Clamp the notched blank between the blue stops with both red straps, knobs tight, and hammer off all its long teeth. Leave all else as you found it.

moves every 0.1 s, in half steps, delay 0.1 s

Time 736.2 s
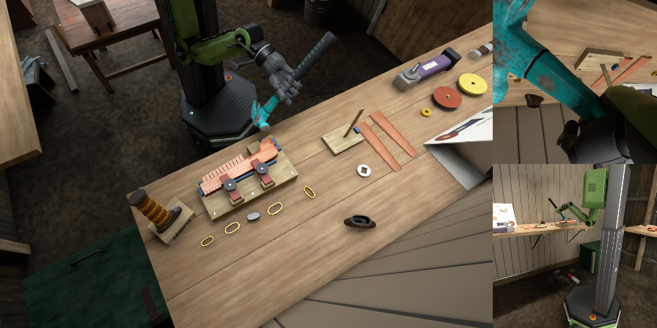C565 R530651368527484405569572507000t534565602i521542563m505540564r490537559e450676446

R481500459544536486500
R483498459543536488500
R482500461541538487500
R482502461540540485500m500509498
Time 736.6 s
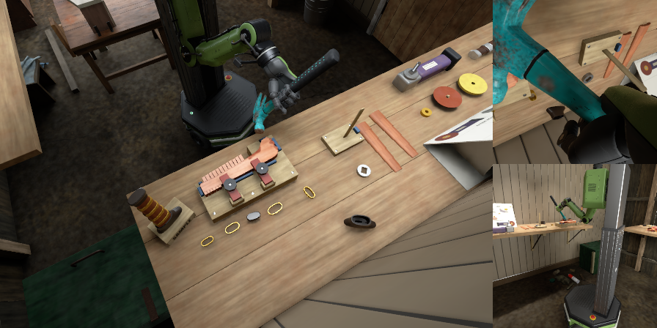C565 R524652358498516401580560508000t534565602i521542563m505539564r490537559e459668435

R482506463538542484500
R484508464538542484500i500506497
R485512466536544484500r499507492
R487516467536544484500
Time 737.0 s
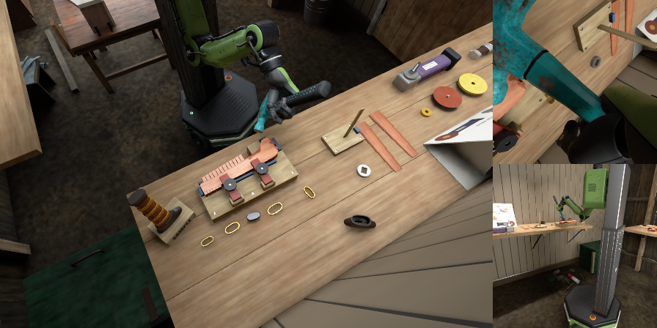C565 R519656349473542413587548496000t534565602i521542563m505539564r490537559e465660427

R490516472531540486500
R494514479524532488500
R499508489515522492500
hold
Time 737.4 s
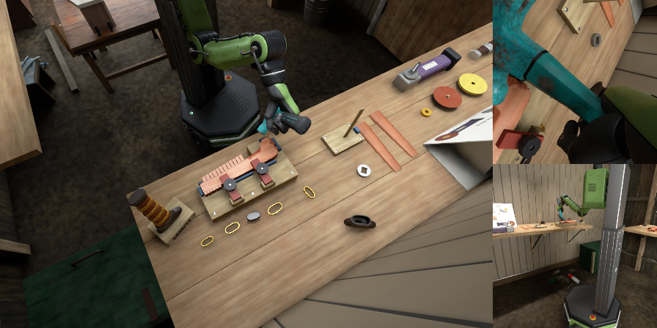C565 R515660344459558429589542483000t534565602i521542563m505540564r490537559e468654423

hold
R510496507504500499500r499507493
hold
R509496505
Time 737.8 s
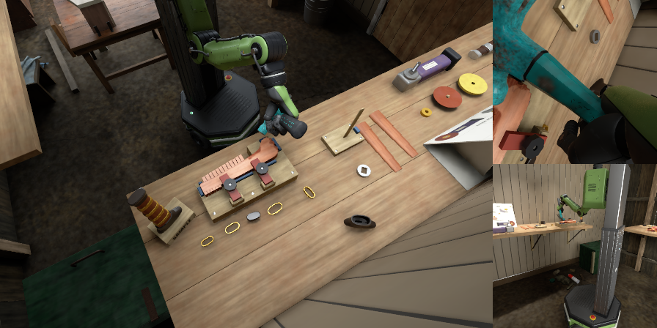C565 R515660344459559430589542482000t534565602i521542563m505540564r490537559e468653423

R524500511500484506500i500505496
R549508523493454523500m500509498
R557510527492448527500
R537504517497470516500
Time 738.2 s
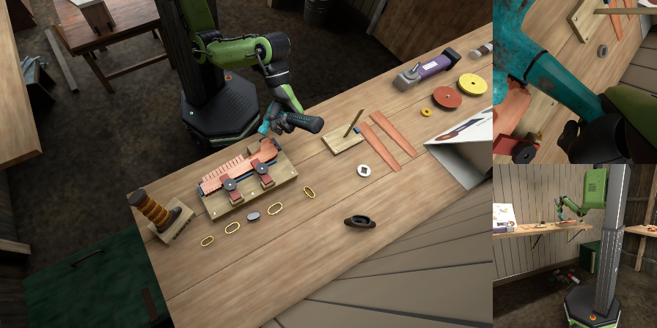C565 R522662346469550419585553500000t534565602i521542563m506540564r490537559e471655426

R482514476505504504500
R413544414512536502500
R367554379510546503500
R361532392500534506500
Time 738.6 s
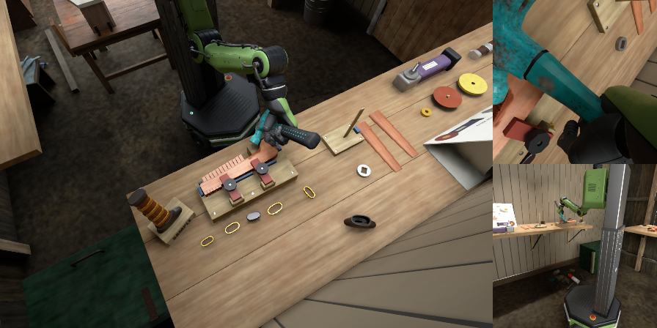C565 R511668336457550425582556491000t534565602i521542563m506540564r490537559e468653423

R390504430491518508500
R428500462r499506490
R446508465493494510500m499508496
R452516466i499503495
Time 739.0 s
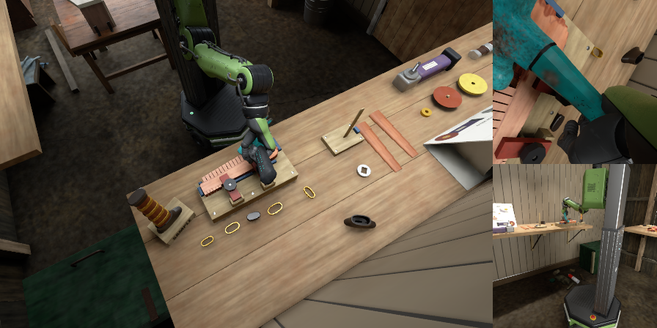C565 R497668327445551434580556477000t534565602i521543565m506541566r490538564e462647416

hold
R458512475
Ri499502493m499507495r498506487
R456512474
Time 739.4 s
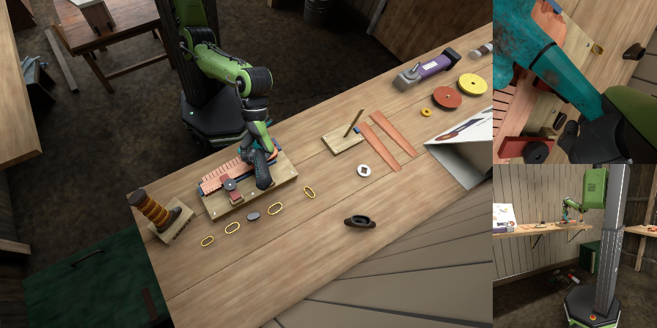C565 R497668326444553436580555476000t534565602i521544565m506541566r490538564e463646415

R457512475r498505486
Rm499507494
R464512481488482513500i500502493
R488514492491480510500i500501493r499505485
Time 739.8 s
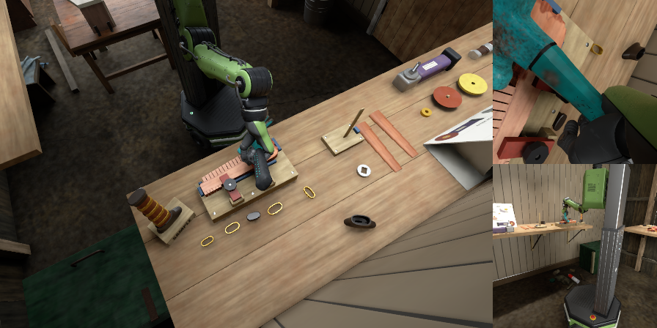C565 R497668327444553436580555476000t534565602i520543564m505540565r490537564e463646416

R516514509496476507500m500507494
R541510525498474506500i499502493r499506486
R570494552497468503500r499506488
R612462602492452500500
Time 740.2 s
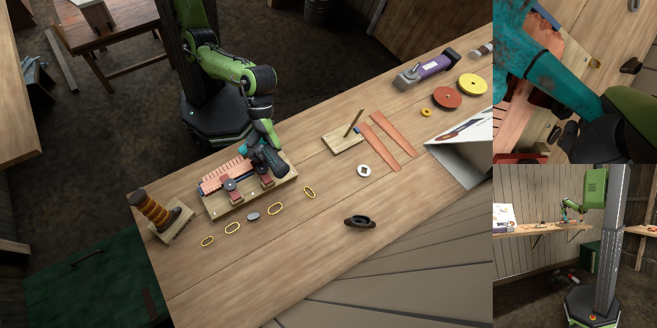C565 R503670330450554432582556484000t534565602i520541562m505539562r490536557e465647417

R642430642488442497500
R609440613493456496500m499510499
R551470553501480498500r499507492
R510494507m500510500
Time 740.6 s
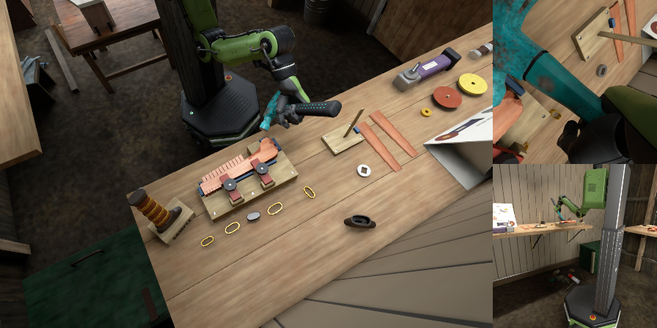C565 R527660351475548416584554506000t534564602i520540561m505538561r490536557e472657428

R501498496504498499500r499507493
R503496503504500499500i500504496m500510499
R520484504520510497500m500510499r500507492
R537470501540524497500i500505496r500507492
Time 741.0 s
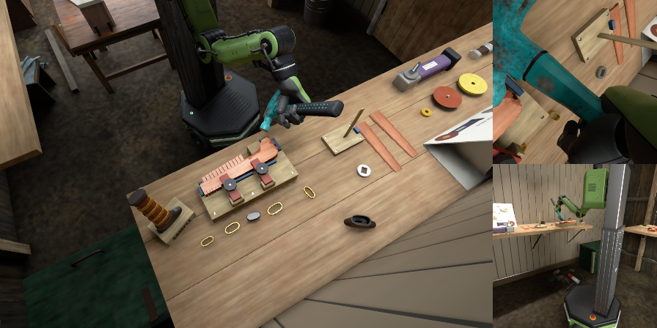C565 R527660350473551418584554506000t534564602i520540562m505539562r490536557e475655427

R551454505551530496500m500510500
R551448517552530499500i500505496r499507493
R537456522536520498500i500505497
R513478512m499511500
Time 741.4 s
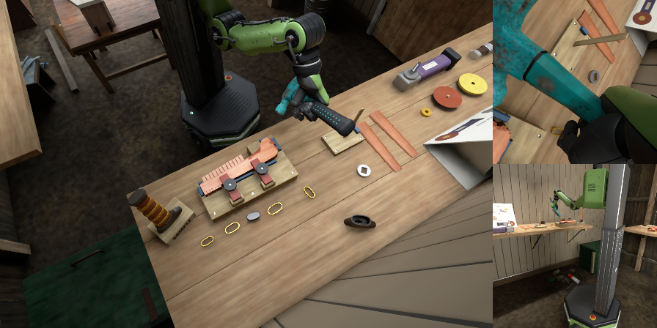C565 R535652352460572444586551505000t534565602i520541562m506539563r490536558e490634422

R431548450489512501500r499507493
R339614375463522504500i501505496
R255624335443524510500m500510500r499507493
R216574338432514519500
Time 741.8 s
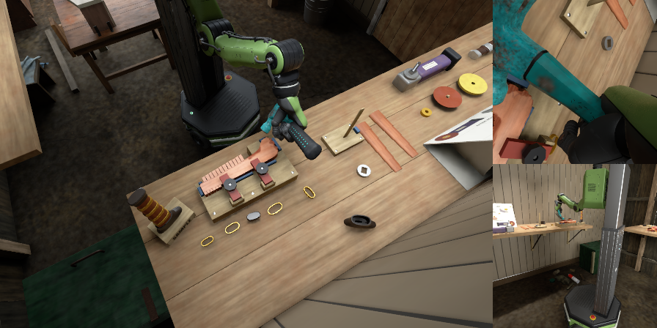C565 R513666337451561438584553486000t534565602i521541563m505539563r490537558e478643419

R373512437468502509500i500505496
R501496498498496499500r499507488
R489500488r500506490
hold
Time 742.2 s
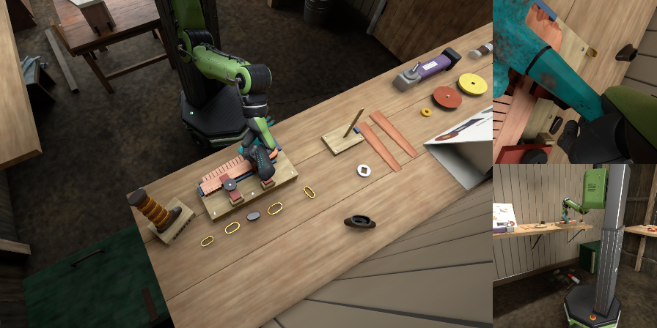C565 R498669328446553435582550473000t534565602i521542563m506540565r490538562e461649417

R491500495m500509497
hold
R501498498499492502500i499503495
R559478532515488498500e544490507
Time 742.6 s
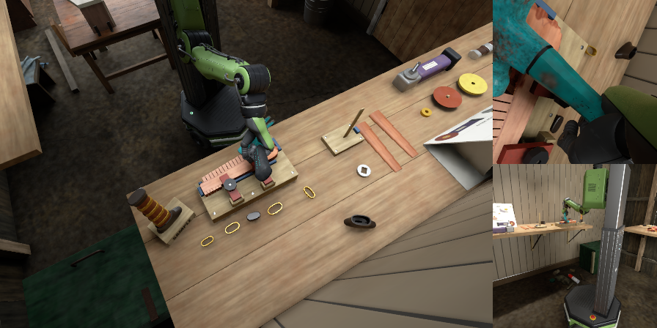C565 R497668328446554435582550473000t534565602i521542563m506540565r490537561e461649417

R634452575533482493500r499506489
R686418620544476492500m499509498
R690388633543472494500
R627416600530480496500
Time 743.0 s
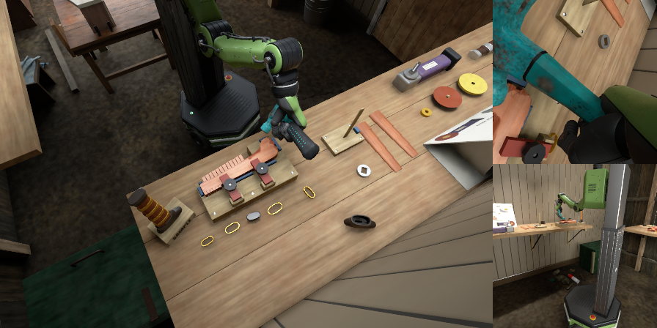C565 R528656348457571444586551498000t534565602i520542563m505540563r490537558e485638421

R544466536511492497500
R426556440485510500500r499506492
R329622366462524503500
R249622335442524512500
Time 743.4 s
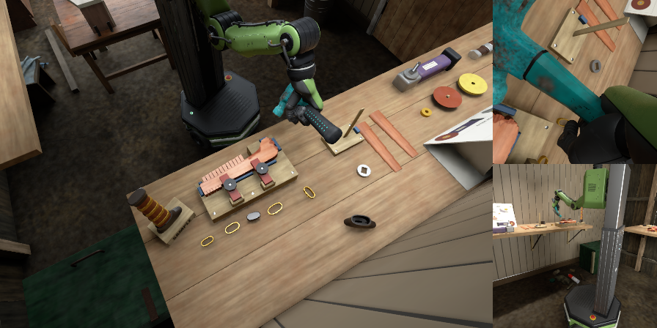C565 R517664340453564440585552489000t534565602i520541563m505540563r490537558e476644419

R224564347434514518500i500504495
R396506448473502507500
R499496496498498499500r499507487 B500500500
R487502488r499506490
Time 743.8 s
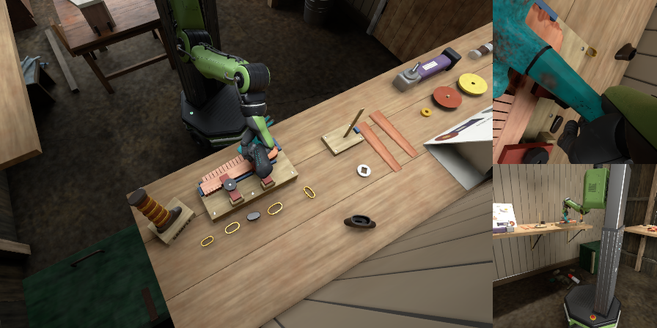C565 R497668329446553435582549472000t534565602i520542563m505540564r490537561e460649417

hold
Rr499506489
hold
R499498496499492504500
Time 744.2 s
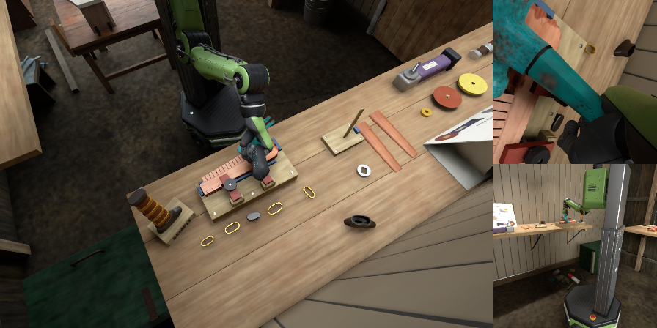C565 R497668329445554436582549471000t534565602i521542563m505540564r490537561e460649417

R562480531515488500500
R636452574533480495500
R689414615542474492500
R692392632542470494500i500504496
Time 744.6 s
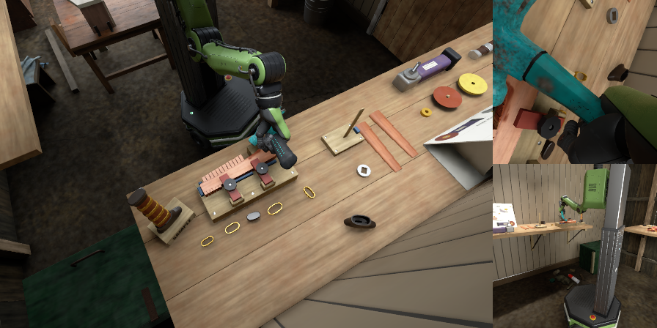C565 R513664337452564440585550485000t534565602i521541563m505539563r490537558e470646418

R628416596528478496500r500506492
R542468533513492498500
R426556440487510500500
R331622368461524503500
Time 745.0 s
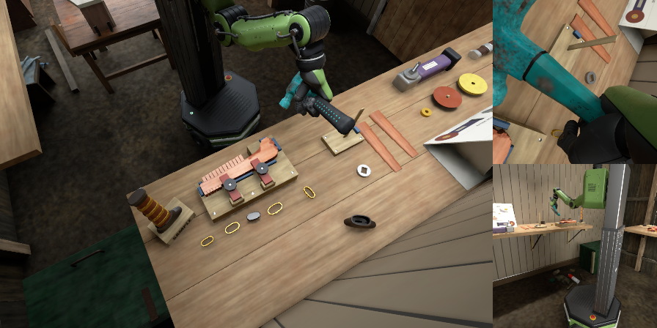C565 R529655349458570442586550497000t534565602i521541563m505539563r490537558e485638421

R250622339442522514500
R223566350435514520500
R394506449474502509500
R499496496498496499500r499507487 B500500499
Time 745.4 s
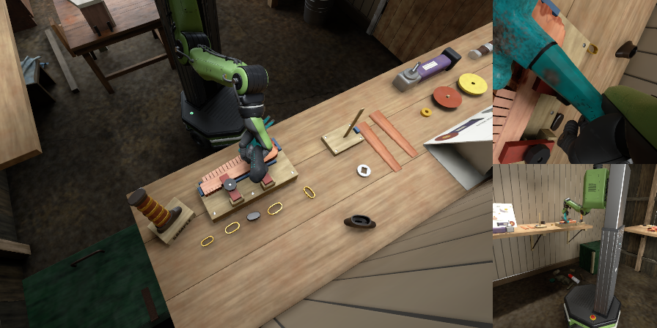C565 R498668329447553434583550473000t534565602i521542563m505540564r491537561e459650418

R487502488r499506490
R485500489498496501500
R489500495
hold
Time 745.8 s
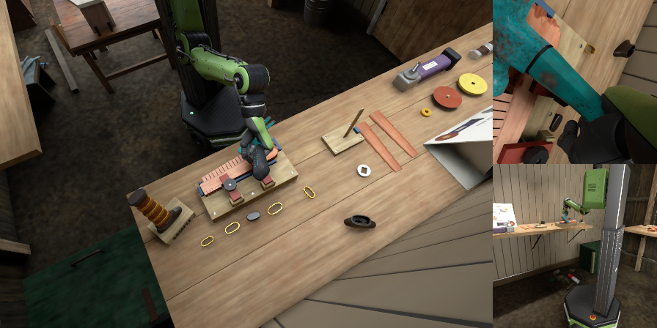C565 R497668329446553435582549471000t534565602i521542563m505540564r490537561e460650417

R497500497498494501500r499506489
R534482525512504489500
R580458560528516475500
R619430592536522469500r499506491
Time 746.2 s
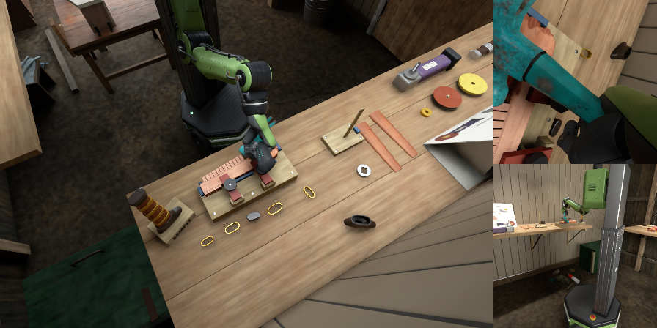C565 R501667332446559440584546470000t534565602i521542563m505540563r490537558e462649418

R629412612541524468500
R623398620543524473500
R609394616542520477500m500510500
R574422581530514484500
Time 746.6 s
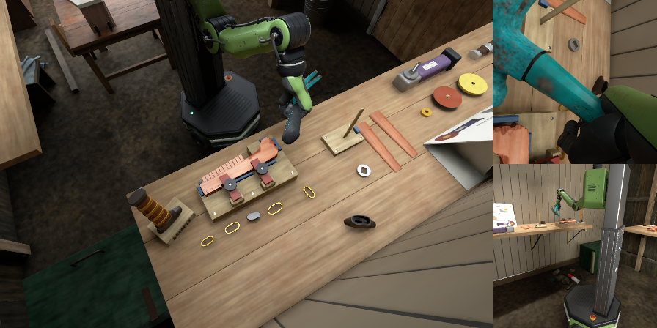C565 R527648358453583471587537467000t534565602i521541563m505539563r490537558e486636420

R529470528512504495500
R457552435483478514500
R394622351457454531500r499506492
R337650319446444548500
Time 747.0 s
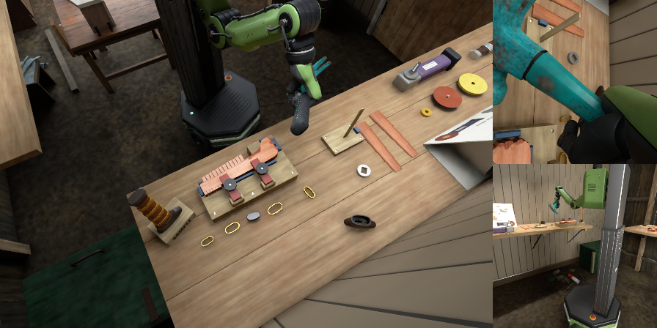C565 R520656347450575456587542474000t534565602i521541563m506539563r490537558e479640419

R305634337443446558500
R330594386453458551500
R476512491495490509500r499506491
R493500489496496501500
